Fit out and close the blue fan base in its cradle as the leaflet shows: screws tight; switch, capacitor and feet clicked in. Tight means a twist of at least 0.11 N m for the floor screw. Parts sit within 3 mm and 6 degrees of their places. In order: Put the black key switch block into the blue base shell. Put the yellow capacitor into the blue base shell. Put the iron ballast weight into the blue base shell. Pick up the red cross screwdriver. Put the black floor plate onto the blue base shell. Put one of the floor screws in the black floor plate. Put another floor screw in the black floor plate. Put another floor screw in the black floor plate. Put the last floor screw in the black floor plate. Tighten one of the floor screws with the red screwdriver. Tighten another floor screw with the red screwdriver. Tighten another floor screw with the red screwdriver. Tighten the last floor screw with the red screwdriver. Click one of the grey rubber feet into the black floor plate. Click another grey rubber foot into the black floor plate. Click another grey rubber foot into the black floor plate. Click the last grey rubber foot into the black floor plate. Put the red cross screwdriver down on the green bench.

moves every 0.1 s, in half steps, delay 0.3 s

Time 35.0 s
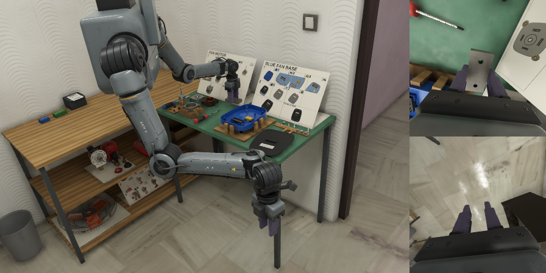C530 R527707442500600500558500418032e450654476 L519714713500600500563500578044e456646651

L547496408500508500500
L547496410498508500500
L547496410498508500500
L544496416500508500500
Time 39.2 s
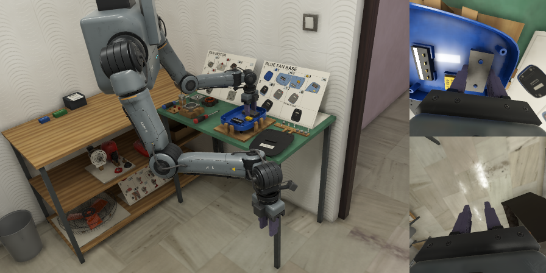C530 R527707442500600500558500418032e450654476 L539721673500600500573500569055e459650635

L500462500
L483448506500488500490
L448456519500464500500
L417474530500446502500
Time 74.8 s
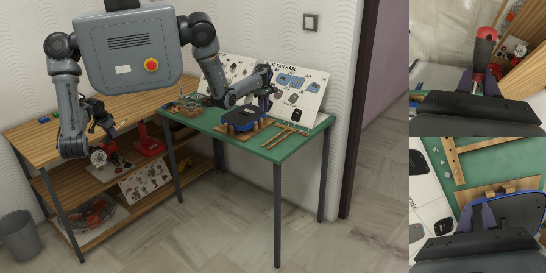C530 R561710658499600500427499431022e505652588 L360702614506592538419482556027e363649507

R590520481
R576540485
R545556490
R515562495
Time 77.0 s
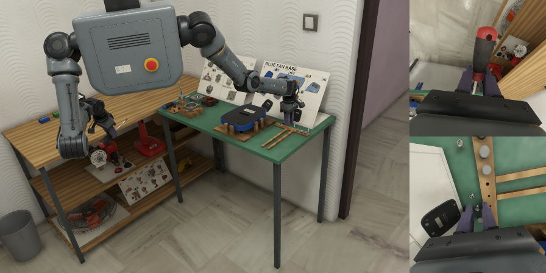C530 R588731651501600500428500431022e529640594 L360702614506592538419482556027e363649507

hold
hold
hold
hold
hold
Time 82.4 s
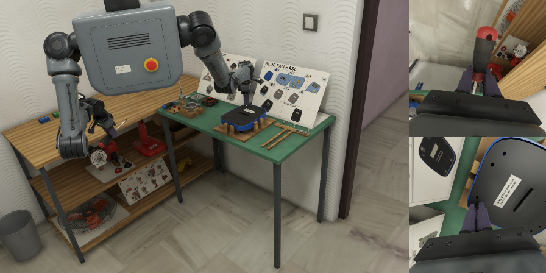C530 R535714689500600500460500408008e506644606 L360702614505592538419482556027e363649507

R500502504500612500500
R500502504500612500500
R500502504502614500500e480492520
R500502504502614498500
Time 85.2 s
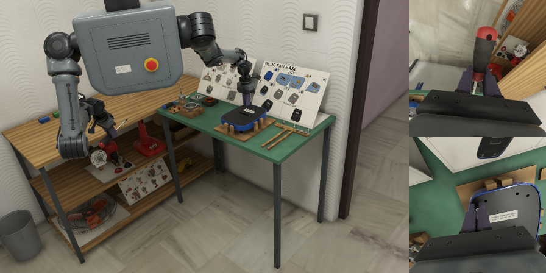C530 R535714689500600500564500423008e493619634 L360702614506592538419482556027e363649507

hold
hold
hold
hold
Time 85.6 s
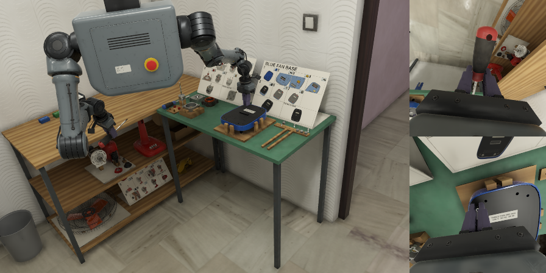C530 R535714689500600500564499423008e493619634 L360702614506592538419482556027e363649507

R502498500
R500488500
R500478500
R498478500
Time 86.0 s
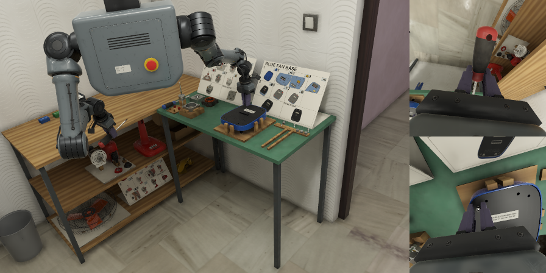C530 R535714689500600500565500424016e493619634 L360702614506592538419482556027e363649507

R502482498500496500506
R517490490500474500500
R534496477500448500500
R550500463500426500500
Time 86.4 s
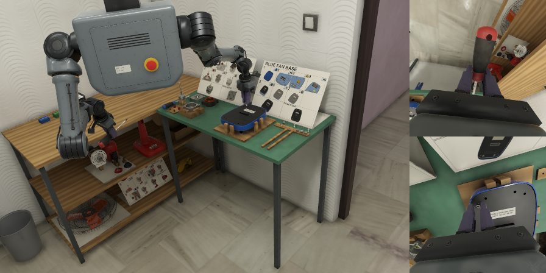C530 R535710689500600500566500424016e491619635 L360702614505592538419482556027e363649507

R558502458500412500500e529534473
R563502456500404500500e537536468
R563500454500400500500e537534468
R563500454500398500500e540532466
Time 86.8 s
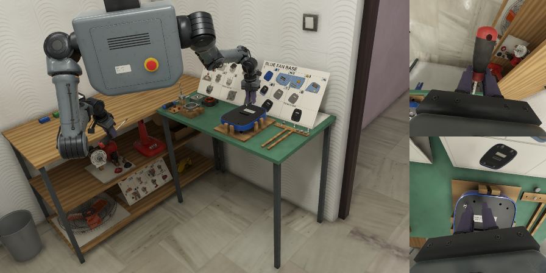C530 R545710682500600500594500467022e494624631 L360702614506592538419482556027e363649507

R565500454500398500500e542532462
R565500454500400500500e545532456
R563500454500400500500
R563502454500398500500
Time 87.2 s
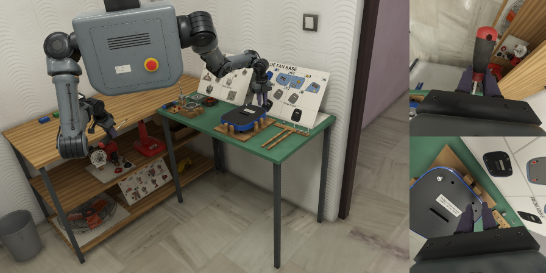C530 R559710672500600500591500542022e503632623 L360702614506592538419482556027e363649507

R563502454500400500500
R565500454500400500500
R565500454500400500500
R563500454500400500500
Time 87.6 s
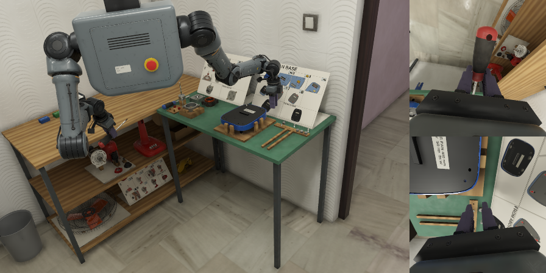C530 R571710663500600500545500589022e510637615 L360702614506592538419482556027e363649507

R563504456500402500500
R558522458500408500500
R552540465502422500500
R528558479502454500500
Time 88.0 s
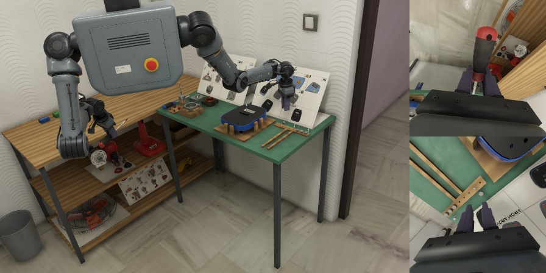C530 R587710652500600499462501592022e519642601 L360702614506592538419482556027e363649507

R509564495502484500500
R500554502
R500536502
R500518500
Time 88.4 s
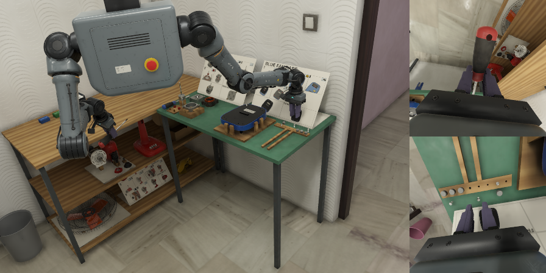C530 R594721647500600500430500571022e523640600 L360702614506592538419482556027e363649507

hold
hold
hold
hold
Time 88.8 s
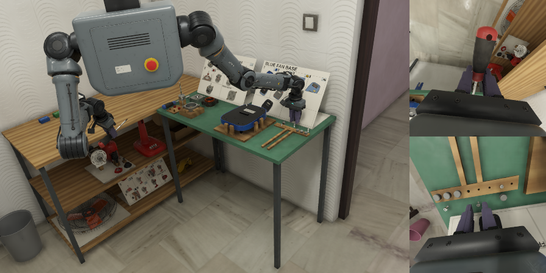C530 R594726647500600500430500572022e525639601 L360702614506592538419482556027e363649507

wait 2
R500512500
R502522500498502500500
R502522502
R502516502
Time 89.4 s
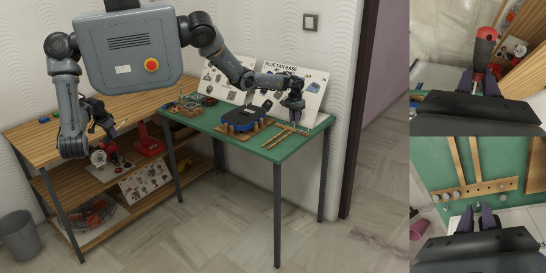C530 R594727647500600500430500572022e525639601 L360702614506592538419482556027e363649507

R500510500
hold
hold
R500500500500500500478
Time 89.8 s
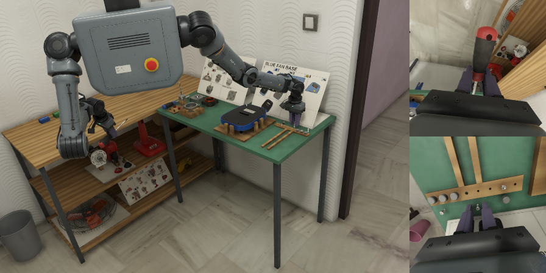C530 R594731647500600499431501572022e528636603 L360702614506592538419482556027e363649507

hold
hold
hold
hold
hold
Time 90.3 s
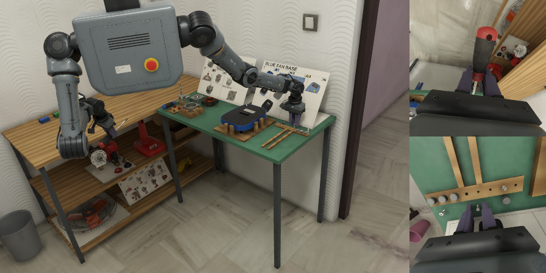C530 R594731647500600499431501572012e528636603 L360702614506592538419482556027e363649507

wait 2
R500472500
R500440500
R498416500500498500500
R494404501500488500500
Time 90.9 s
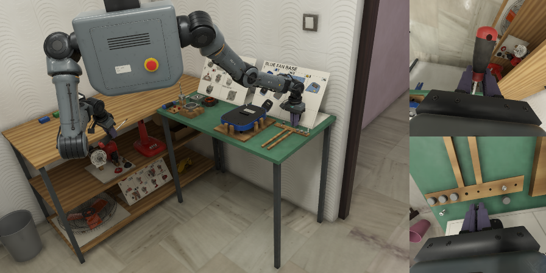C530 R594731647500600499431501572008e526637602 L360702614506592538419482556027e363649507

R481414510500454502500
R466436519498418502500
R455464524498400502500
R453486524500392502500
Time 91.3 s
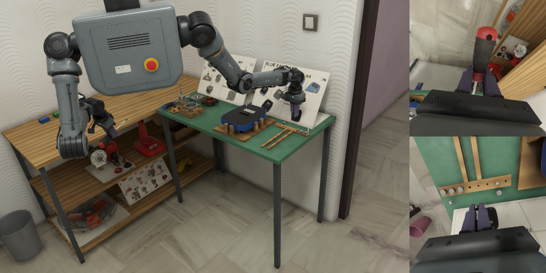C530 R594712648501600500425501566008e521644596 L360702614506592538419482556027e363649507

R455496524502392502500
R456500522500392502500
R457500524500392500500
R457500524502394500500
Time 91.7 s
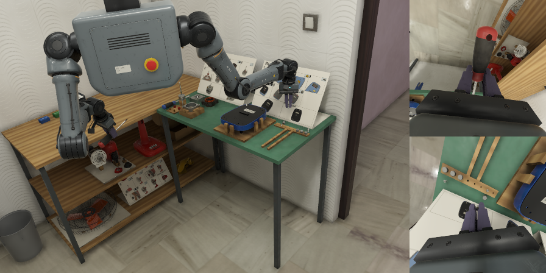C530 R584705653500600500400500496008e517647592 L360702614505592538419482556027e363649507

R455500524502394502500
R455500524500392502500
R457500526500392500500
R457500524500394500500
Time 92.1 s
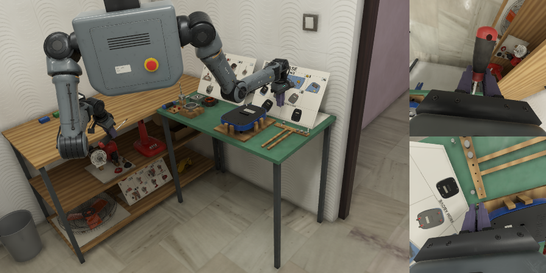C530 R576705657501600500427500431008e514649591 L360702614505592538419482556027e363649507

R455500524500394502500
R455500524500394502500
R457500524500398502500e491498513
R462502520500408502500
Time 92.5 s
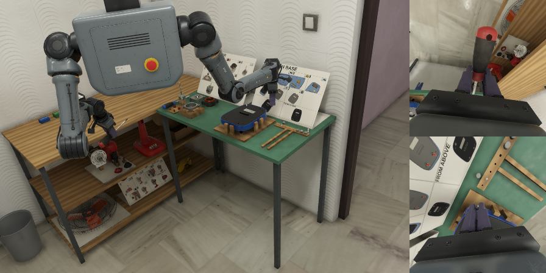C530 R565705663501600500511500401008e511649594 L360702614505592538419482556027e363649507

R470506515500430500500
R483508510502454500500
R494508503500478502500
hold
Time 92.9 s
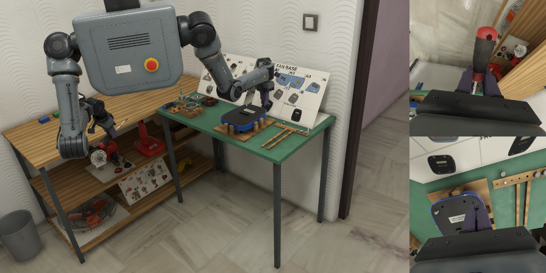C530 R557705667500600499570500429008e510648596 L360702614505592538419482556027e363649507

R500500502500500500500
hold
hold
hold
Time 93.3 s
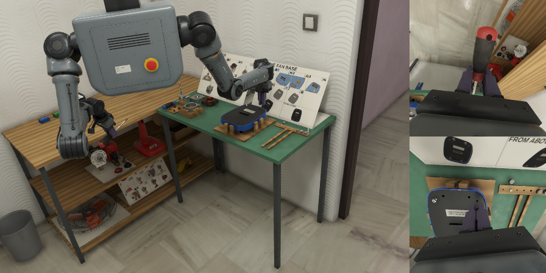C530 R555706669500600499584500446008e511648597 L360702614506592538419482556027e363649507

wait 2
R500514500
R500528500
R500528500
R500520500
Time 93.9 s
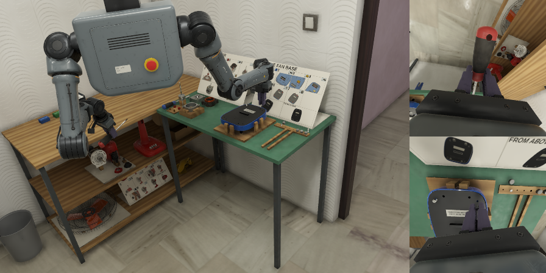C530 R555706669500600500584500446008e511648597 L360702614506592538419482556027e363649507

R500516500
R500514500
R500508500
hold
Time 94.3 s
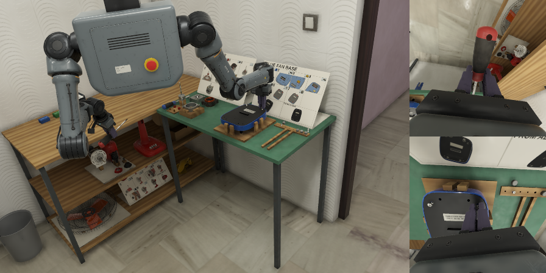C530 R555712669500600499584500445008e513647595 L360702614506592538419482556027e363649507

hold
R500500500500524500500
R500502500500550500500
R500502502500578500500
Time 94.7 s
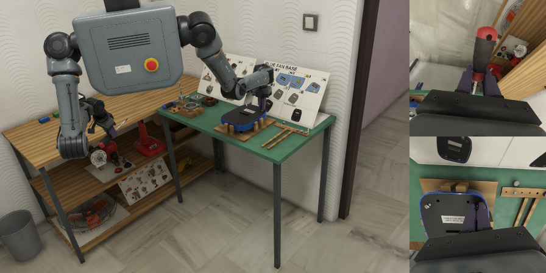C530 R555714669500600499584500445008e514647595 L360702614506592538419482556027e363649507

R500502502500600500500
R500502502502610498500
R500502502500612498500
R500502500500612500500
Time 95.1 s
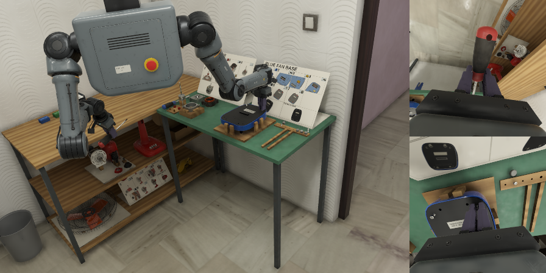C530 R555714669499600499552500414008e511649594 L360702614505592538419482556027e363649507

R500502502502612500500
R500502502500612500500
R500502502500612500500
R500502502500612500500
